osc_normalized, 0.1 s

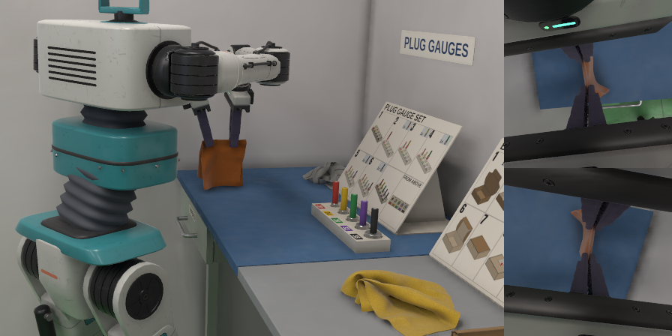R 558 116 959, 14 18 -97, 55 80 23, 3. L 498 157 962, 37 1 -93, -55 -80 -23, 4. Base. Camera -900 -1216 1350, 74 64 -23, 66 -75 3

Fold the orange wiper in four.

[-0.051, -0.071, -0.048, 0.044, -0.042, -0.001, 1.00, -0.049, -0.067, -0.048, 0.048, -0.030, 0.000, 0.92, 0.000, 0.000, 0.000]
